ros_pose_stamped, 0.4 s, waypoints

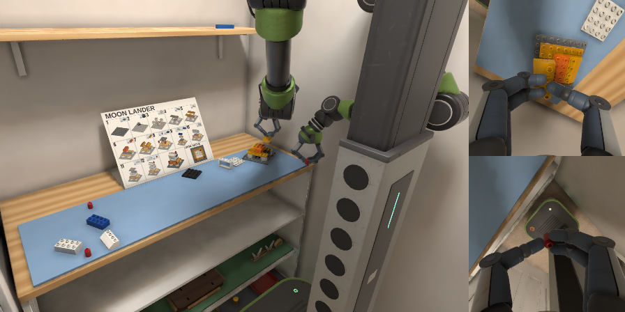R 223 -170 94, 0 0 -100, -67 -74 0, 6, tips 0 -11 129, 12 11 130, -12 11 130. L 469 -191 121, 0 0 -100, 88 48 0, 0, tips 0 8 130, 12 -8 131, -12 -8 131. Base. Camera -396 727 626, 69 -58 -44, -63 -77 3
right_pose: {position: {x: 0.2233, y: -0.1703, z: 0.0939}, orientation: {x: -0.934, y: 0.358, z: 0.001, w: 0.002}}
right_gripper: {position: 0.0056}
right_thumb: {thumb_x: 0.0000, thumb_y: -0.0114, thumb_z: 0.1292}
right_index: {index_x: 0.0115, index_y: 0.0114, index_z: 0.1302}
right_middle: {middle_x: -0.0115, middle_y: 0.0112, middle_z: 0.1299}
left_pose: {position: {x: 0.4687, y: -0.1910, z: 0.1213}, orientation: {x: -0.511, y: -0.860, z: -0.001, w: 0.001}}
left_gripper: {position: 0.0000}
left_thumb: {thumb_x: 0.0000, thumb_y: 0.0082, thumb_z: 0.1298}
left_index: {index_x: 0.0115, index_y: -0.0085, index_z: 0.1305}
left_middle: {middle_x: -0.0115, middle_y: -0.0083, middle_z: 0.1305}
base: {forward: 0.0000, left: 0.0000, turn_left: 0.000}

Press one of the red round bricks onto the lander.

right_pose: {position: {x: 0.2231, y: -0.1710, z: 0.0728}, orientation: {x: -0.934, y: 0.358, z: 0.001, w: 0.002}}
right_gripper: {position: 0.0000}
right_thumb: {thumb_x: 0.0000, thumb_y: -0.0064, thumb_z: 0.1262}
right_index: {index_x: 0.0115, index_y: 0.0065, index_z: 0.1273}
right_middle: {middle_x: -0.0115, middle_y: 0.0072, middle_z: 0.1289}
left_pose: {position: {x: 0.4693, y: -0.1913, z: 0.1005}, orientation: {x: -0.511, y: -0.860, z: -0.001, w: 0.001}}
left_thumb: {thumb_x: 0.0000, thumb_y: 0.0020, thumb_z: 0.1256}
left_index: {index_x: 0.0115, index_y: -0.0047, index_z: 0.1283}
left_middle: {middle_x: -0.0115, middle_y: -0.0034, middle_z: 0.1277}
base: {forward: 0.0000, left: 0.0001, turn_left: 0.000}
